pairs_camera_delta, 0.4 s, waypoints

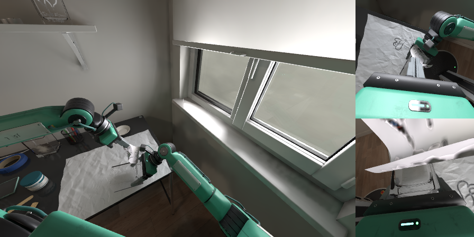R -216 273 585, -80 59 13, -30 -57 77, 93. L -221 109 502, 34 60 72, 60 45 -66, 2. Camera 603, 0 -80 -60

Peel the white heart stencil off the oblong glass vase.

R: position x=+0 y=+0 z=+0 rotation rx=-0.1 ry=+0.5 rz=+0.4 grip=+17 | L: position x=-28 y=-23 z=+31 rotation rx=+0.6 ry=-4.8 rz=-3.7 grip=-1
